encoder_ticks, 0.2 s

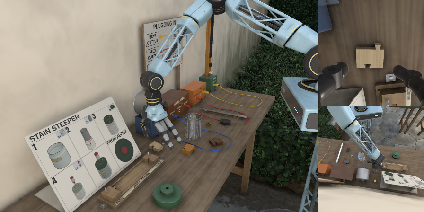R joints 26 59 40 101 -53 42 -107, 724 43 62, -2 2 -100, -87 49 3, 75, tips 0 -50 176, 30 124 157, 0 48 178, -30 124 157. Torso joints 649. Camera 452 1069 690, 21 -89 -40, -97 -22 -3
2343,2725,2506,3196,1441,2528,825,75,0,-50,176,30,124,157,0,48,178,-30,124,157,649

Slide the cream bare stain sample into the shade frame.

2340,2727,2502,3194,1437,2531,822,76,0,-51,176,30,125,158,0,48,178,-30,124,157,649
